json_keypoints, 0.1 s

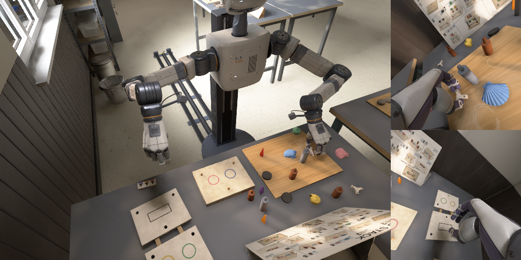R 540 -530 278, 0 0 -100, 98 -21 0, 18, tips 15 30 124, 24 63 125, 7 64 125, -10 41 66, -22 39 60. L 577 109 41, 0 0 -100, -100 2 0, 23, tips 15 -27 124, 24 -65 125, 6 -66 125, -10 -41 58, -22 -41 53. Base. Camera 1032 -553 878, -68 19 -71, 34 94 -8
{"right": {"points": [540.6, -529.9, 398.2, 521.6, -526.3, 278.2, 559.1, -534.2, 278.1], "thumb": [14.9, 30.2, 124.3], "index": [23.8, 63.3, 125.3], "middle": [6.6, 63.6, 125.0], "ring": [-10.2, 40.6, 66.2], "little": [-21.7, 39.0, 59.6]}, "left": {"points": [577.5, 109.0, 160.8, 555.8, 109.5, 40.8, 599.1, 108.5, 40.8], "thumb": [15.5, -27.1, 124.5], "index": [23.8, -64.9, 125.1], "middle": [6.0, -65.9, 125.0], "ring": [-9.7, -40.6, 58.0], "little": [-21.5, -40.8, 52.7]}, "base": [0.0, 0.0, 0.000]}

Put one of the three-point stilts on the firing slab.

{"right": {"points": [540.5, -530.0, 398.3, 521.6, -526.4, 278.3, 558.8, -534.3, 278.3], "thumb": [14.9, 29.7, 124.2], "index": [23.8, 63.9, 125.0], "middle": [6.6, 64.2, 125.0], "ring": [-10.2, 40.9, 65.7], "little": [-21.4, 38.9, 59.7]}, "left": {"points": [577.4, 108.9, 204.8, 563.4, 109.3, 84.8, 591.5, 108.6, 84.8], "thumb": [14.5, -35.1, 122.5], "index": [23.4, -61.3, 124.5], "middle": [6.1, -61.1, 123.4], "ring": [-9.7, -41.6, 56.0], "little": [-21.5, -41.8, 50.7]}}
